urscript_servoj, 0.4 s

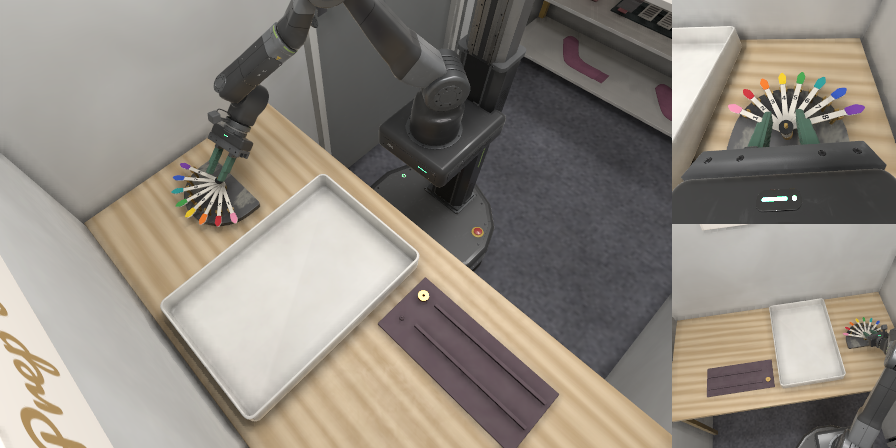R joints 36 47 80 77 36 75, 634 -283 912, 80 12 -59, 15 -99 0, 33. Torso joints 441. Base. Camera 834 492 1864, -29 -39 -87, -73 68 -7
servoj([0.6346, 0.8191, 1.3916, 1.3400, 0.6284, 1.3170])
rq_move(178)
set_torso([0.441])
set_base([0.000, 0.000, 0.0000])

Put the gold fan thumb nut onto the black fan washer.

servoj([0.5188, 0.6848, 1.4730, 1.1134, 0.6897, 1.4943])
rq_move(171)
